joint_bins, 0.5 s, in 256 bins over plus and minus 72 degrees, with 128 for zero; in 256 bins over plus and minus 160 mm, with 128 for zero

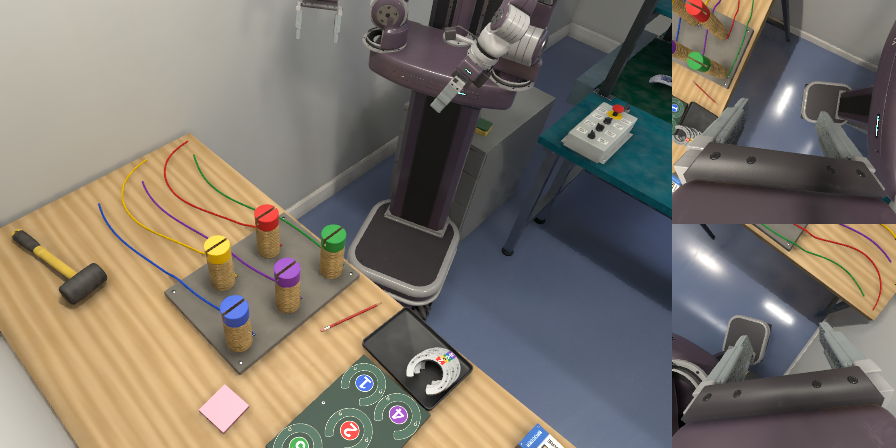R joints 73 -14 8 144 35 47 55, 199 -342 1172, 41 12 -90, 42 -90 7, 94. L joints -7 -2 2 134 37 42 65, 329 66 1191, 13 -42 -90, -99 5 -16, 94. Torso joints 814. Base. Camera 1438 241 1941, -62 -24 -75, -42 91 5

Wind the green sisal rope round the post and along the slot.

130 127 128 128 128 129 126 255 128 127 128 129 128 128 128 255 128 214 137 128
